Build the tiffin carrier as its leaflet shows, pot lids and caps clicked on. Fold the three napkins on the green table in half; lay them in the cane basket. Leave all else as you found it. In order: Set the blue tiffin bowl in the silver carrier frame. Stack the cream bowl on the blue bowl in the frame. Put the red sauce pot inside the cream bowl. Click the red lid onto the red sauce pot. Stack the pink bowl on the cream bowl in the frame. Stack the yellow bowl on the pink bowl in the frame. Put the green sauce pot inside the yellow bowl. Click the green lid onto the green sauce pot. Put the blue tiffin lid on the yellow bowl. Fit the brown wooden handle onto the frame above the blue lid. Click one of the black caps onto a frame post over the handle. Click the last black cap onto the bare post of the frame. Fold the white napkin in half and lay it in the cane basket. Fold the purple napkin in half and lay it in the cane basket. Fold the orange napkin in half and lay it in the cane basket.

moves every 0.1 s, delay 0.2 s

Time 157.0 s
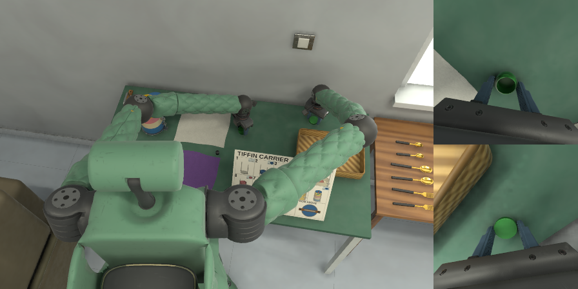C560 R604921528500600499425500566046e607788425 L512919515500600500556500417043e406808469

hold
R499498499501500500495 L499498499500500500495
hold
hold
hold
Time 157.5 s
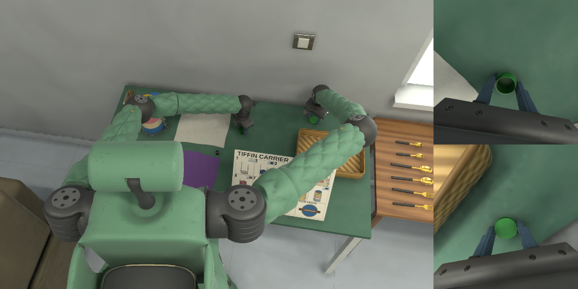C560 R604921528500600500425500566046e607788425 L513919515500600500556500417043e406809469

L499491499
L499482499
L499471499
L497462499e498483505
L489457500e491478508
L478456501500501500500e480477509
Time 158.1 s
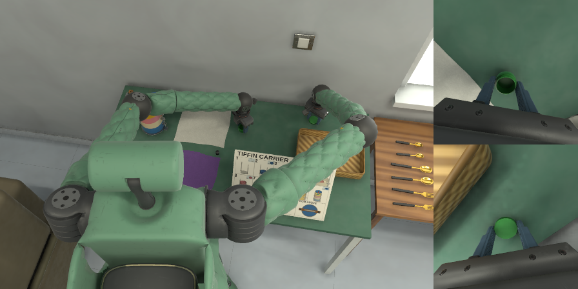C560 R604921528500600500425500566046e607788425 L513912515500600500556500417043e404805471

L467460501e471481508
L460464502500502500500e465483506
L458467502e467483505
L459467502499502500500e467483503
L458466502e467482502
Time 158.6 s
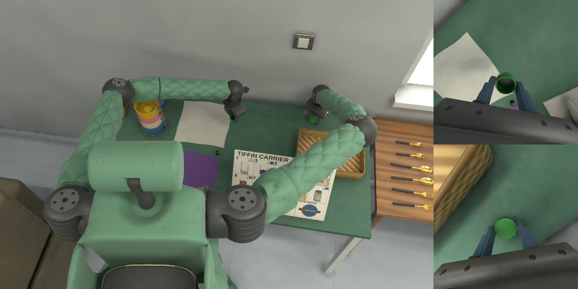C560 R604921528500600500425500566046e607788425 L500891516500600501554500416043e387790477

L458466502500502500500
L458466502
L458467502499502501500
L457466503499502501500e469483496
L457466502500502500500e469483495
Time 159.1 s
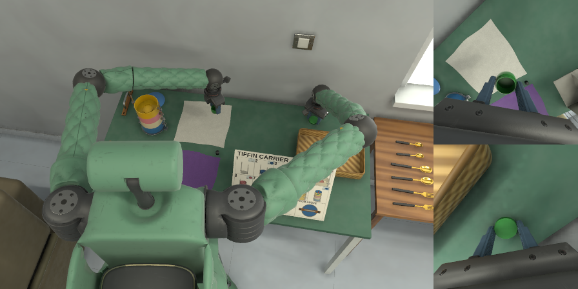C560 R604921528500600500425500566046e607788425 L478874518501600501551500414043e363778478

L458467502e468484493
L457471502500502500500e470488492
L453478504e468490490
L450489504499502500500
L448495505499502500500
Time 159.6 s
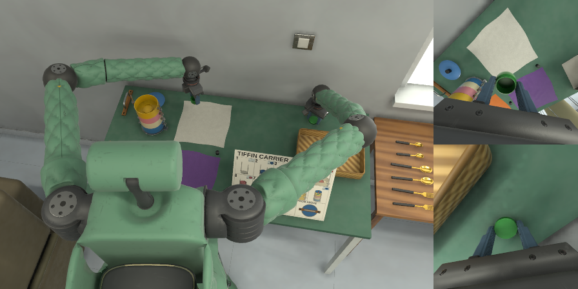C560 R603921528500600500425500566046e607788425 L456857520500600501548501413043e341767474

L446496505500503500500e470501487
L446498505e469500485
L448497505500502500500e473501486
L447497505500502501500e474503485
L448498504500503501500e474503484
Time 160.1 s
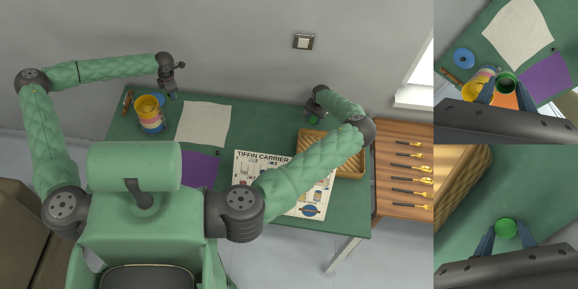C560 R603921528500600500425500566046e607789425 L428854524500600500545500411043e320764465

L448501505e477502485
L452508504500502500500e480507486
L467522503e492513494
L485539500
R500498499 L496544500
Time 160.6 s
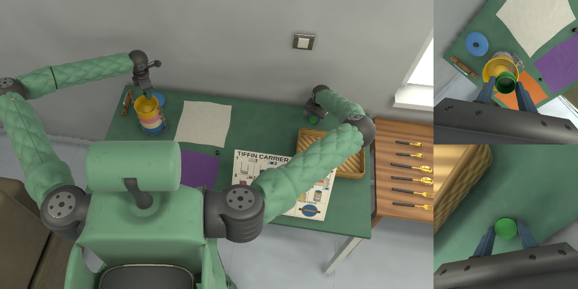C560 R603921528500600500425500566046e607789425 L401855528500600500541500409043e302763454

L499539500
L499530498e512518507
L499520498
L499509499
hold
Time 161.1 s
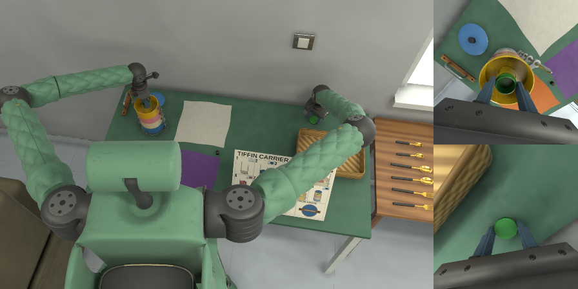C560 R604921528500600500425500566046e607789425 L397876528500600500541500409043e304773455

hold
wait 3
L499499498
hold
hold
hold
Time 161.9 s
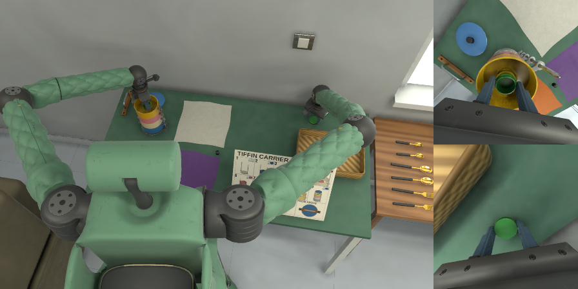C560 R603921528500600500425500566046e607789425 L397878528500600500541500409043e304774455

L500500499
L500501498
L500503498
L499504498
L499505499
L499504499
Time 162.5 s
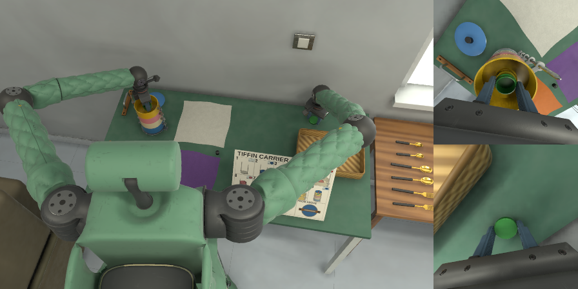C560 R604921528500600500425500566046e607789425 L398880528500600500541500409043e304775455

L499503499
L499502499
hold
hold
L499499499500500500513
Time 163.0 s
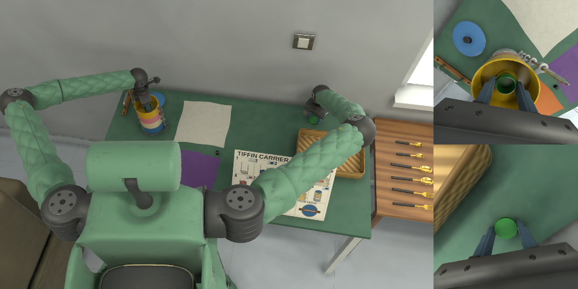C560 R604921528500600500425500566046e607789425 L398882528500600500541500409043e305777455

hold
hold
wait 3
L499491498
L499483498
L499472499e501489502
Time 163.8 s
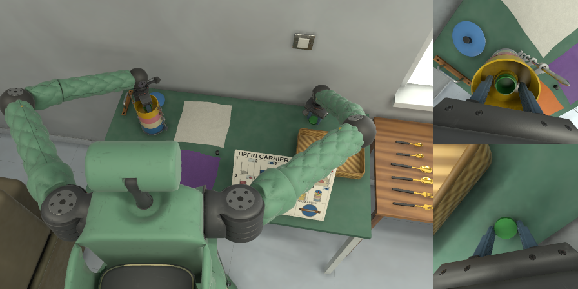C560 R604921528500600500425500566046e607789425 L398882528500600500541500409056e305777455

L499464499e502485503
L499455500e501482502
L499453503e503483503
L497466519500496500500e512492509
L496482537500493500500e522500516
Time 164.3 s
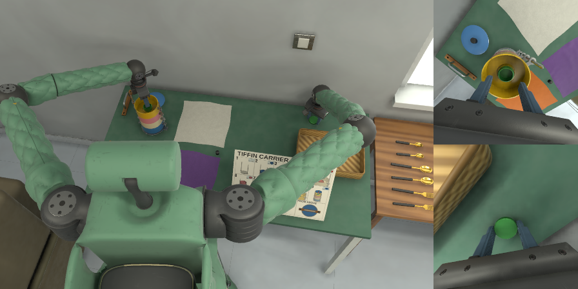C560 R604921528500600500425500566046e607789425 L398867528500600500541500409056e302769454

Re491508510 L496494547500491500500e530506522
L497498550500491500500e534510522
L496498552501490500500e538508523
L495503548501490500500e539513522
L496513539501492500500e539518520
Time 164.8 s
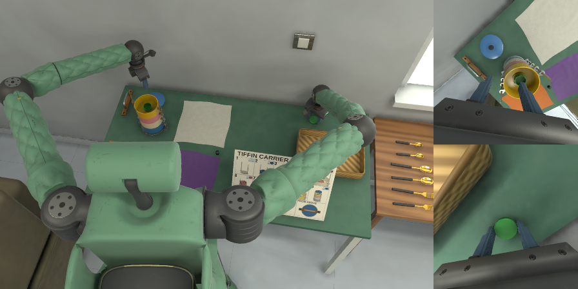C560 R604921528500600500425499566046e607788425 L397857547500600500551500414056e310766460

L497532527501494500500e536529516
L498544516501496500500e532533512
L498549507e529535510
L498550501e526534507
L499551498e526535506
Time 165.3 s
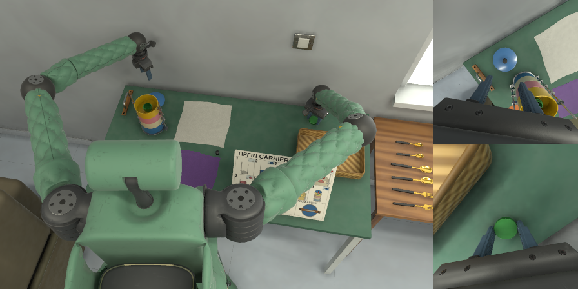C560 R604921528500600500425500566046e607788425 L396870566500600500562500422056e324774467

L499544498e526533506
L499537498e525531505
L499528499e523525503
L499520498
L498508499
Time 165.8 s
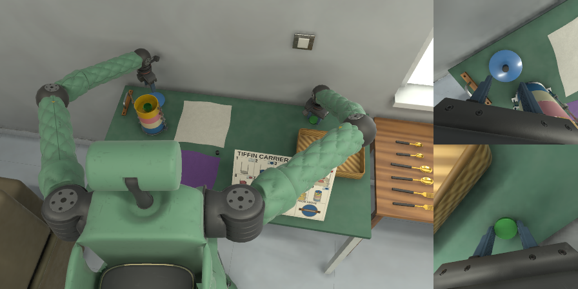C560 R604921528500600500425500566046e607788425 L396894567500600500562500422056e331788468

L499502498
hold
hold
hold
L499505499500499500495
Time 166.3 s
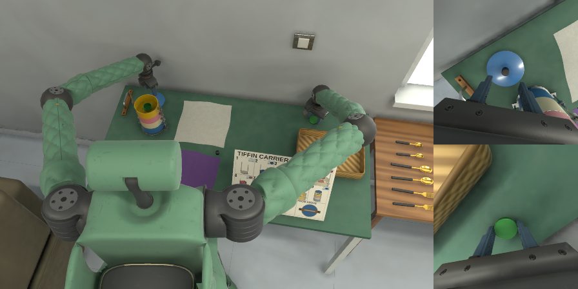C560 R604921528500600500425500566046e607788425 L396900567500600500562500422056e333791467

L499512500
L499520500500500500495
L500524500
L499527499500500500494e528524503
L499527499e530524503
